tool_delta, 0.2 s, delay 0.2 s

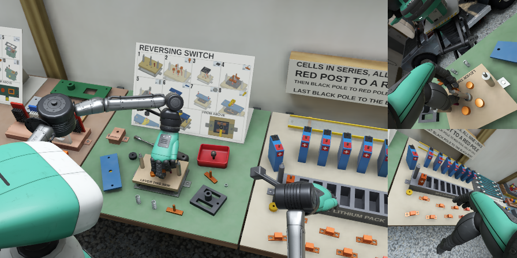R 218 858 585, 0 100 0, 68 0 73, 96, tips 15 -12 123, 21 106 124, 4 106 125, -13 107 122, -28 104 102. L -148 1002 869, 0 100 0, 32 0 95, 9, tips 14 -34 124, 24 -58 125, 6 -59 125, -10 -43 56, -22 -42 51. Base. Camera 1926, -4 69 72, 100 5 0

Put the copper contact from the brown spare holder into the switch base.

R500500500 L500500505500500500491t502480492i498511496m499512495r500500500l501501500 B500500500
